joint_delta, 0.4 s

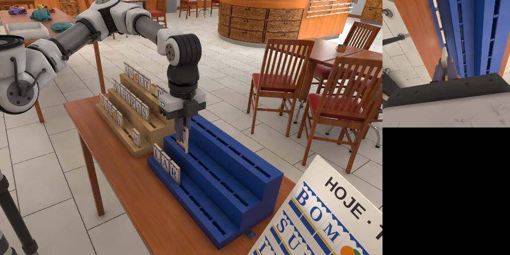R joints -29 109 86 119 71 84 0, 585 -225 212, 0 0 -100, 100 0 0, 7. Torso joints 660. Base. Camera 269 -709 592, 49 69 -52, 82 -57 2

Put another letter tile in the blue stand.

R548445610509602429458493
